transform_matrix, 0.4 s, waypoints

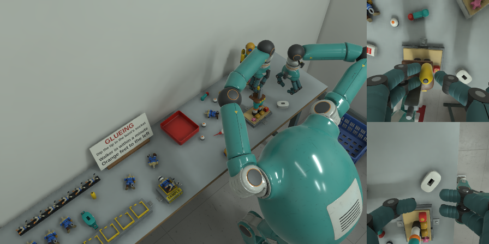R 358 -345 120, -1 -1 -100, -100 1 1, 29, tips 0 -24 130, 12 23 131, -12 22 130. L 429 -214 171, -1 2 -100, 0 -100 -2, 19, tips 0 18 146, 12 -18 147, -12 -18 147. Base. Camera -266 797 1475, 47 -38 -80, -65 -76 -3
right matrix: -0.009 -1.000 -0.007 0.358 -1.000 0.009 -0.010 -0.345 0.010 0.006 -1.000 0.120; gripper: 0.029; thumb: 0.000 -0.024 0.130; index: 0.012 0.023 0.131; middle: -0.012 0.022 0.130
left matrix: 1.000 0.002 -0.010 0.429 0.003 -1.000 0.021 -0.214 -0.010 -0.021 -1.000 0.171; gripper: 0.019; thumb: 0.000 0.018 0.146; index: 0.012 -0.018 0.147; middle: -0.012 -0.018 0.147
base: 0.000 0.000 0.000

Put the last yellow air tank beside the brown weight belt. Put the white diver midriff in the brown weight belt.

right matrix: 0.000 -1.000 -0.001 0.358 -1.000 0.000 -0.018 -0.345 0.018 0.001 -1.000 0.120; gripper: 0.030
left matrix: 1.000 0.002 -0.010 0.429 0.003 -1.000 0.021 -0.213 -0.010 -0.021 -1.000 0.193; gripper: 0.020; thumb: 0.000 0.019 0.146; index: 0.012 -0.017 0.147
